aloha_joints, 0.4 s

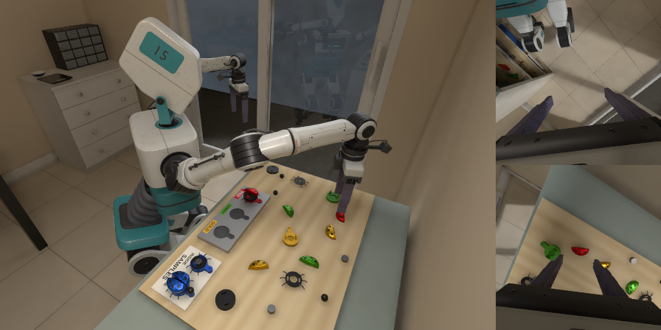R joints -33 137 20 59 -47 94 27, 482 -502 83, -1 0 -100, -57 -82 0, 76. L joints 126 40 -99 93 -62 103 -126, 440 200 89, 0 0 -100, 0 100 0, 128. Torso joints 103. Base. Camera -49 -956 672, 34 74 -58, 91 -42 -1
[2.203, 0.696, -1.735, 1.621, -1.075, 1.791, -2.202, 1.00, -0.571, 2.388, 0.357, 1.027, -0.814, 1.638, 0.470, 0.59, 0.103, 0.000, 0.000, 0.000]

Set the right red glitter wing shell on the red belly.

[2.203, 0.696, -1.735, 1.620, -1.074, 1.792, -2.202, 1.00, -0.609, 2.381, 0.348, 1.018, -0.812, 1.586, 0.507, 0.59, 0.103, 0.000, 0.000, 0.000]
